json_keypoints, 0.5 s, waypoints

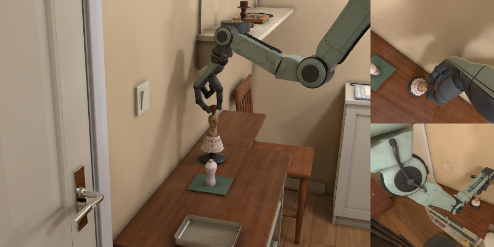R 623 -139 211, -34 -1 -94, 94 2 -34, 18, tips 20 37 148, 31 74 150, 8 74 149, -13 50 68. Camera 219 1504 713, 28 -90 -32, -95 -30 1
{"arm": {"points": [663.8, -137.9, 324.1, 604.7, -138.9, 218.0, 640.6, -138.3, 204.9], "thumb": [19.9, 36.9, 148.2], "index": [31.2, 74.0, 149.7], "middle": [8.3, 74.1, 149.1], "ring": [-13.3, 50.1, 68.0]}}

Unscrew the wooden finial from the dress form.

{"arm": {"points": [652.4, -110.2, 324.2, 614.6, -146.2, 215.5, 630.7, -130.9, 207.4], "thumb": [21.4, 49.8, 144.9], "index": [29.5, 67.2, 147.5], "middle": [8.1, 68.1, 146.5], "ring": [-13.7, 51.0, 67.7]}}
